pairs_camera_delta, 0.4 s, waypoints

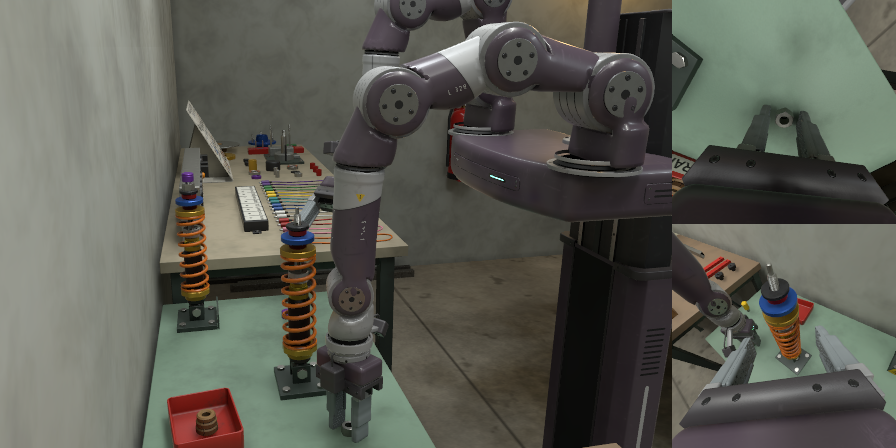R -27 19 1075, -45 72 -52, -84 -15 52, 84. L 19 310 946, 0 96 27, 71 19 -68, 38. Base. Camera 1274, 0 -96 -28

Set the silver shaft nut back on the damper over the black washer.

R: position x=+0 y=+0 z=+0 rotation rx=+0.0 ry=+0.0 rz=-0.1 | L: position x=+0 y=+0 z=+0 rotation rx=+0.0 ry=+0.0 rz=-0.1 | base forward=+0 left=+0 turn_left=+0.0
